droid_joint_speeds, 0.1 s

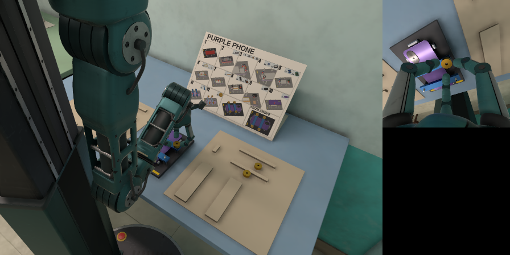R joints -63 -14 133 19 -84 154, 168 248 70, 0 0 -100, 5 -100 0, 33, tips 0 -24 152, 22 13 152, -22 13 153. Torso joints 731. Base. Camera 212 -382 719, 0 73 -68, 100 5 6

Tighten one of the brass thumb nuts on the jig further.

[0.00, -0.01, 0.01, 0.00, 0.00, 0.00, 0.77, 0.000, 0.000, 0.000, 0.000, 0.000, 0.000, 0.000, 0.000, 0.000, 0.000, 0.000, 0.000, 0.00]
